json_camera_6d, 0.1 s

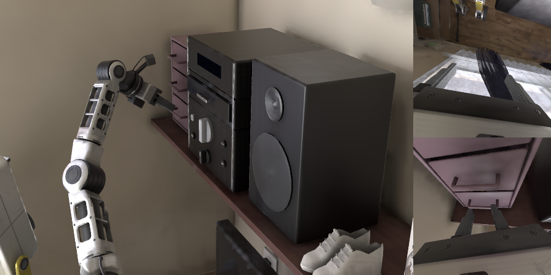R -117 -94 1682, 63 37 68, 61 30 -73, 39. L -763 119 1369, 0 92 38, -92 15 -36, 110. Camera 1208, 0 -93 -38
{"right": {"position": [-0.117, -0.094, 1.682], "rotation": [0.471, -0.881, 0.037, 0.614, 0.297, -0.732], "gripper": 0.039}, "left": {"position": [-0.763, 0.119, 1.369], "rotation": [0.393, 0.350, -0.851, -0.920, 0.152, -0.362], "gripper": 0.110}}

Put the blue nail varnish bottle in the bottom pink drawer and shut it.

{"right": {"position": [-0.149, -0.089, 1.655], "rotation": [0.472, -0.881, 0.039, 0.613, 0.296, -0.732], "gripper": 0.061}, "left": {"position": [-0.763, 0.119, 1.370], "rotation": [0.393, 0.349, -0.851, -0.920, 0.152, -0.362], "gripper": 0.110}}
